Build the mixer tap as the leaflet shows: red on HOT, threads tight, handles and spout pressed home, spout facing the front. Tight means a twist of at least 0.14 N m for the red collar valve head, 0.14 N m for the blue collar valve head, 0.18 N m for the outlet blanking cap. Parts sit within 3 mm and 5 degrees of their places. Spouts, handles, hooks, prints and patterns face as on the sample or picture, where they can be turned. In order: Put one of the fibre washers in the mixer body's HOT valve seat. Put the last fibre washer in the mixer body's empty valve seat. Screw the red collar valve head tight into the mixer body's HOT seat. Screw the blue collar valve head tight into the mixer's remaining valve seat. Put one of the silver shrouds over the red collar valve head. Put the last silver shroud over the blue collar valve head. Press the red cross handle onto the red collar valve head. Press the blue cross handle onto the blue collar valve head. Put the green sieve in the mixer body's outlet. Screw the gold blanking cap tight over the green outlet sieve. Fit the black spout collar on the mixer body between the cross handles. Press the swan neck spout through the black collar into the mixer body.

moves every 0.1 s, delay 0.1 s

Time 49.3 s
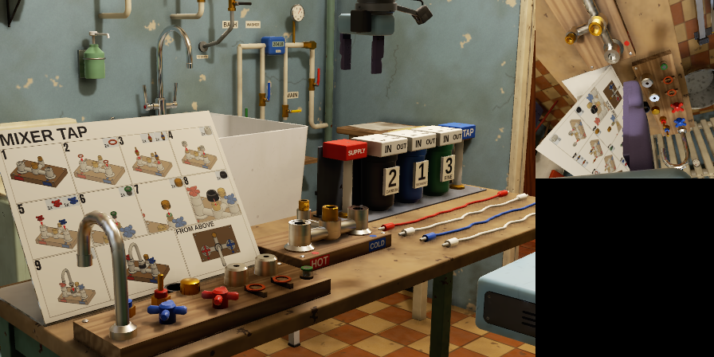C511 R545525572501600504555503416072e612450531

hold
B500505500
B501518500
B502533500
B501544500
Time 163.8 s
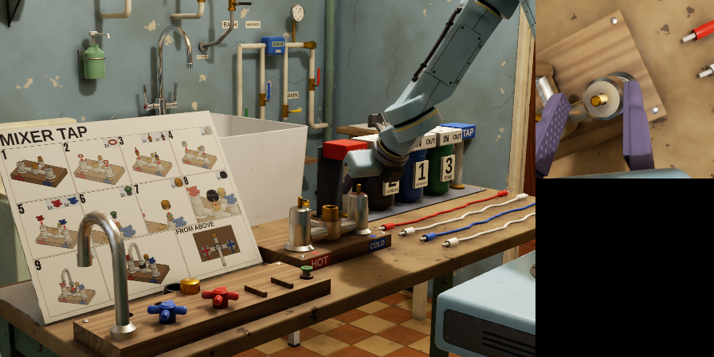C511 R547581602469576556588501548046e612476572

R473478466501486500500
R468488458501482500500
R469494458500481501500
R471498461500481501500
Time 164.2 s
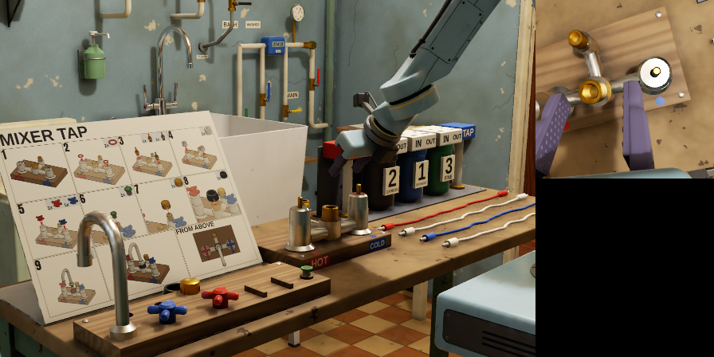C511 R538572590459576550578500563046e609468563

R472500462501480501500
R473502464501480501500e490507507
R474502465500481501500e490508508
R475503465500481501500e488508508
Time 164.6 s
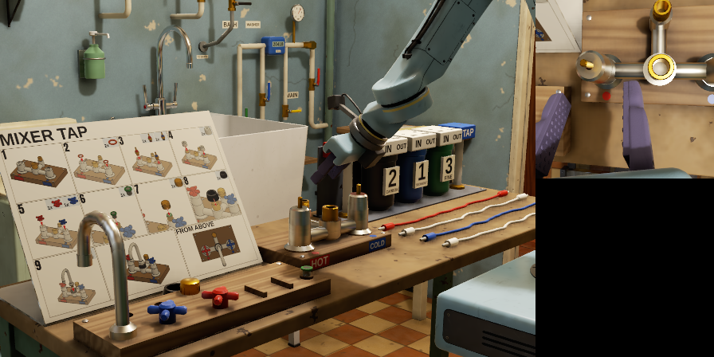C511 R527571575446575539559500581046e604469564

R476503466501481501500e487509509
R476504467500481501500e489515514
R476504467500480501500e489517516
R477505468500481501500e488520518
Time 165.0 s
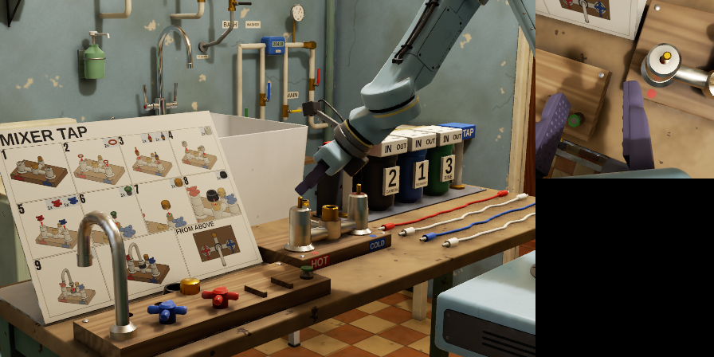C511 R515573558436574520530500595046e599474568

R478505467500481501500e485520516
R478506467500480501500e483521515
R477506467500481501500e479519511
R477508466500481501500e475519507
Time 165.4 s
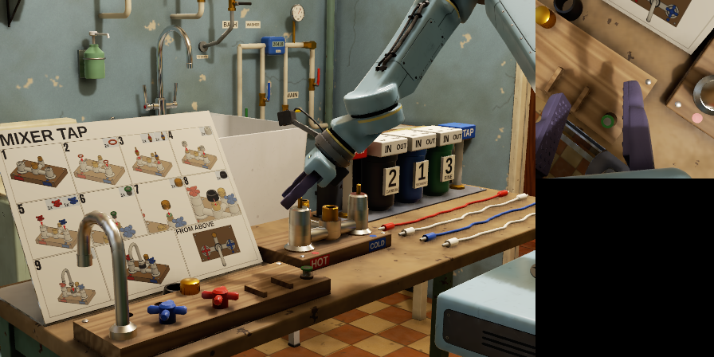C511 R506575544431573501502500600046e592482575

R477508465500480501500e474520506
R477509465500481501500e472518502
R476510464500481501500e467514496
R476513463500481500500
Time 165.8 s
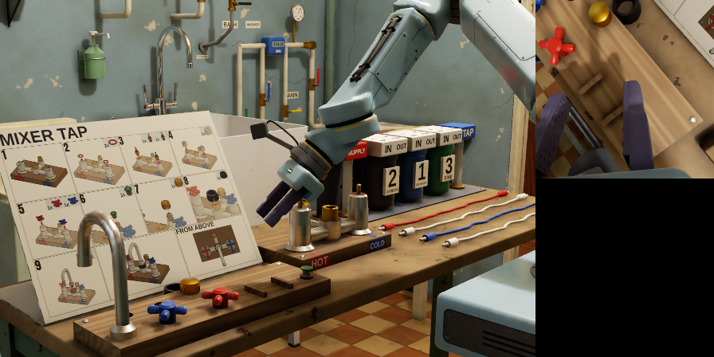C511 R496578529433572481473500596046e581490577

R475515462499481501500
R475519462499482501500e461522491
R477521464500484500500e462522488
R482519472500488500500e469519489
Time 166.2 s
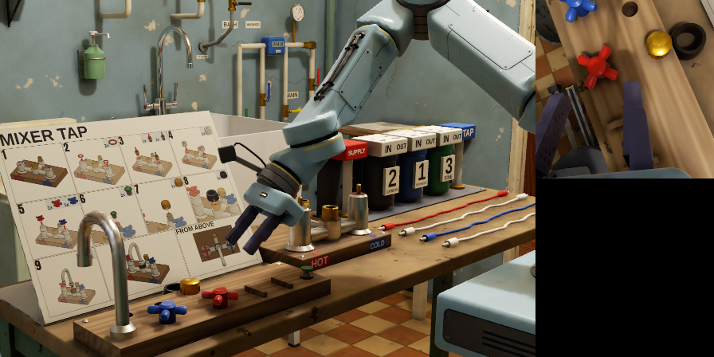C511 R485585513440571463447500585046e564497573

R489515483499492501500e480515493
R495509493e490509497
R499503497500499500500e497503499
hold
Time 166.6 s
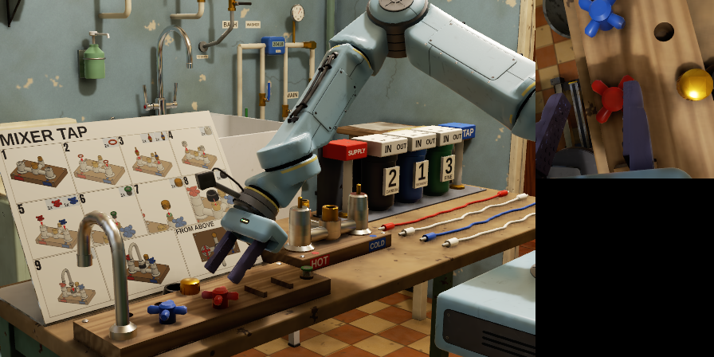C511 R479592504445570455437500577046e554503569

R500500501
R500501501500500500490
R500507501
R500513501
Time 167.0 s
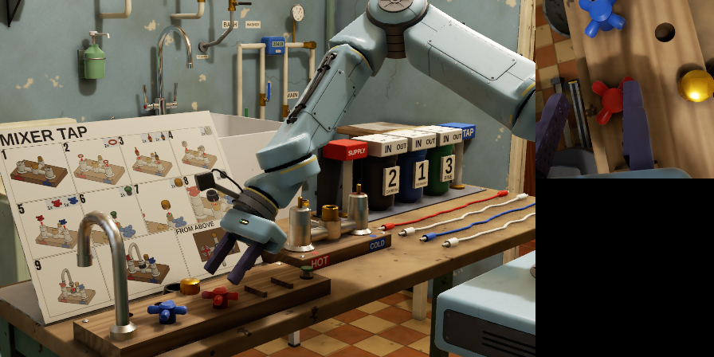C511 R479592504445570455436500577046e554504569

R501516500
R502514499
R501508499
hold
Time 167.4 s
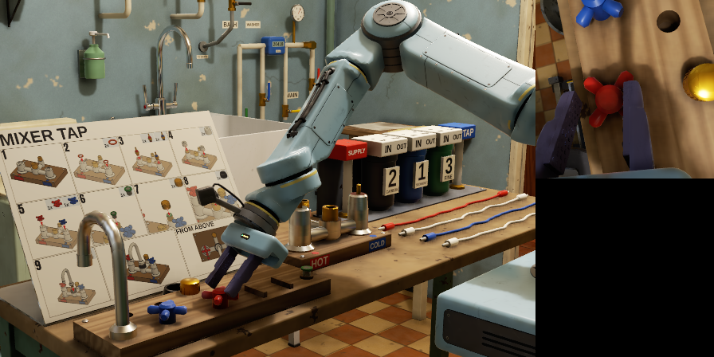C511 R480597504445570455436500577036e553510572

R500500499
hold
R501500500500500499464
hold
R500500500
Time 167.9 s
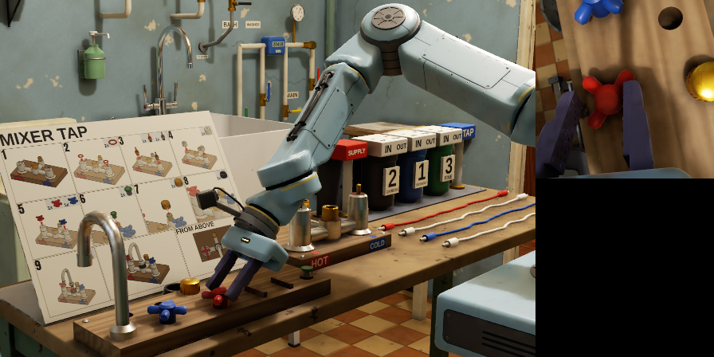C511 R480598504445571455437500577034e552511572

hold
hold
hold
hold
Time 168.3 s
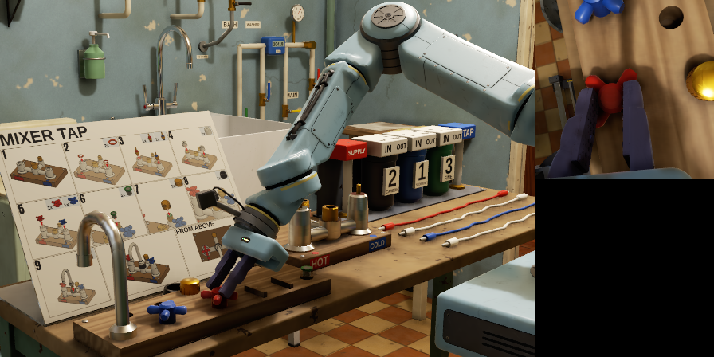C511 R480598504446571455437500577021e552510572

hold
R500491501500501500500
R501481503500502500500
R505470510500505500500
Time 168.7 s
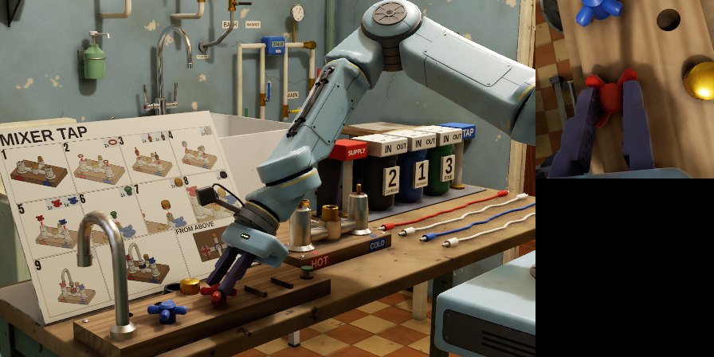C511 R480596504445571456437500578021e553509571

R509463519500508500500e528467501
R514464530500510501500e536468506
R518469539500512500500e541471507
R520475544500513500500e543477509
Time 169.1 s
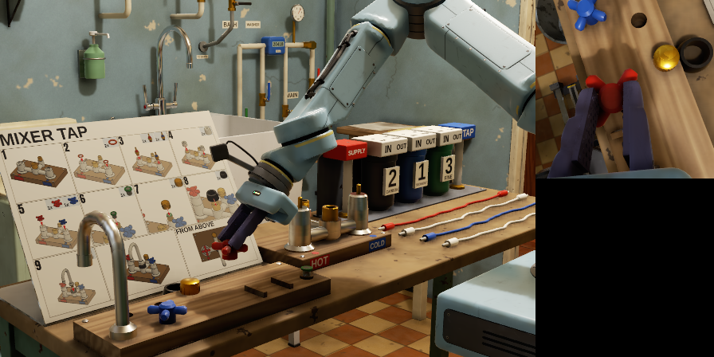C511 R485581514440571463448500585021e564495571

R521479546500514500500
R522484547500515500500
R522487548500515500500
R523489549501515500500
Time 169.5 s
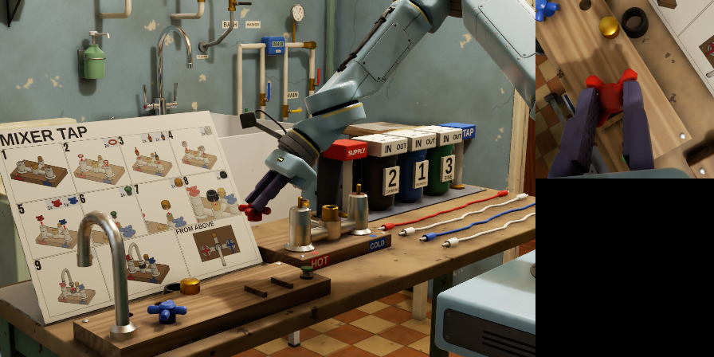C511 R494573534433571477467500594021e583486575

R524492550501515500500
R524494551500515500500
R524497550500514500500
R522501547500512500500
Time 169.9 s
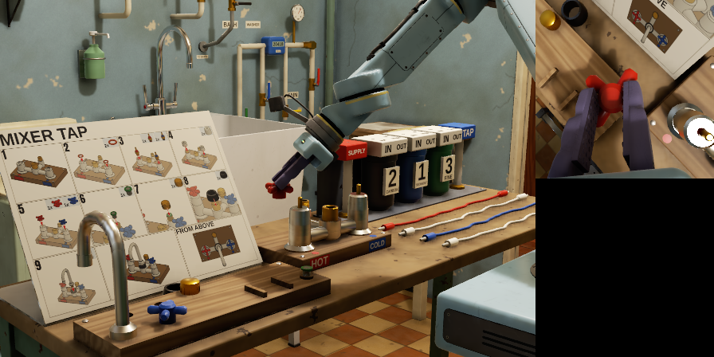C511 R504569556430571492489500599021e600482577

R521503544500510500500
R516506534500507500500
R511508522501504500500
R505506511500502500500
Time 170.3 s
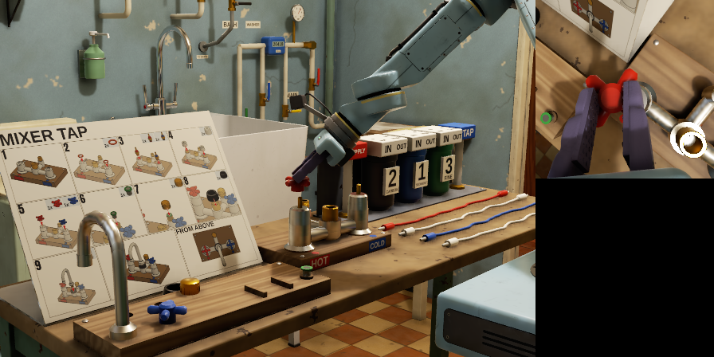C511 R512571573429571501502500600021e611483579

R502502504500501500500
R500500500
hold
hold
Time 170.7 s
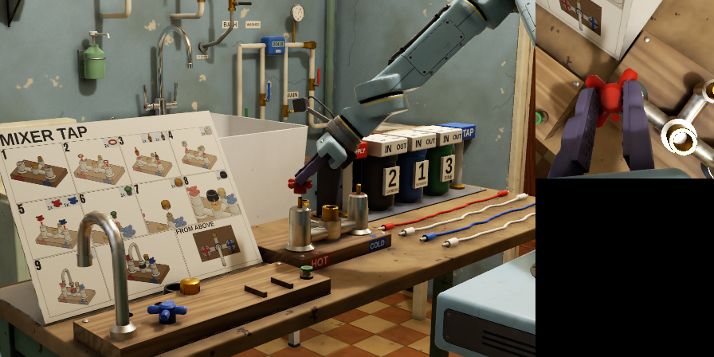C511 R513572575430571502503500600021e612485580

R500505499500499500500
R499511499501499499500
R499514499
R500512499
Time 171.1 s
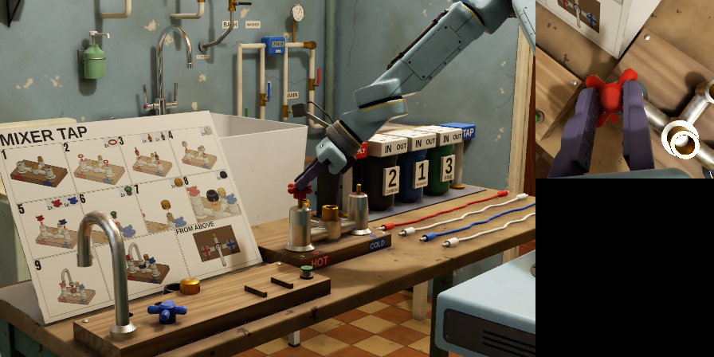C511 R513575574430571502502499600021e612487582

R500508499
hold
hold
R499504500499500500500
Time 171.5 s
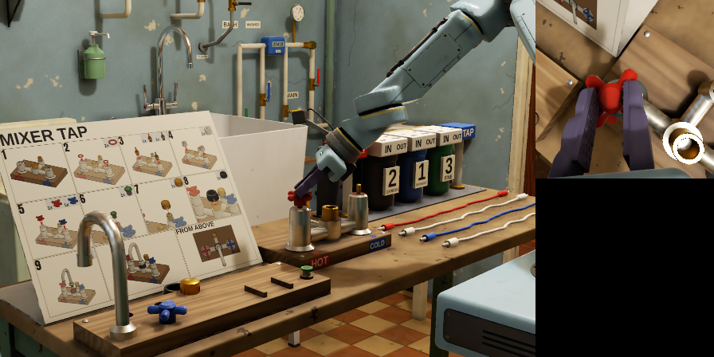C511 R513578574430571503502499600021e612490585

R499506500
R498508500500500499500
R498510500
R498512500501500498500
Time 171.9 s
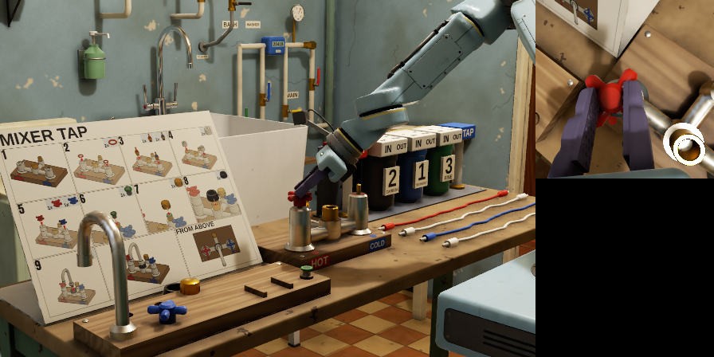C511 R513578574429571502502499600021e612492585

R498513500
R497512500
hold
hold
R499505500500501499500
